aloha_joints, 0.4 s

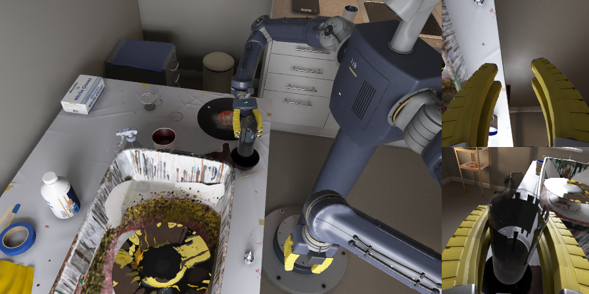R joints 26 66 -61 128 149 -22 91, 388 -132 213, 20 96 -17, 98 -20 0, 60. L joints 95 72 -93 123 -123 110 84, 449 400 295, 0 0 -100, -93 37 0, 46. Camera 774 647 1105, -22 -62 -75, -96 29 4
[1.662, 1.255, -1.625, 2.154, -2.149, 1.920, 1.470, 0.42, 0.451, 1.157, -1.068, 2.227, 2.601, -0.392, 1.592, 0.54]

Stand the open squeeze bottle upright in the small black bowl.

[1.663, 1.255, -1.626, 2.154, -2.149, 1.921, 1.470, 0.41, 0.395, 1.135, -1.025, 2.203, 2.569, -0.413, 1.605, 0.47]
